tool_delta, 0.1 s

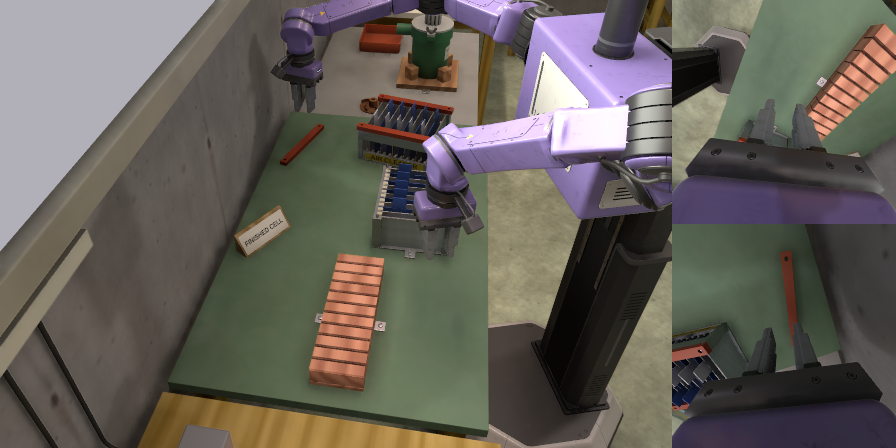R -100 810 1383, 1 100 -1, -90 1 44, 27. L 168 755 778, 0 100 0, -99 0 -17, 27. Base. Camera 944, -1 66 75, 100 2 0

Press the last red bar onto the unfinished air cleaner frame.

R499513550499500505500 L500500500 B500500500
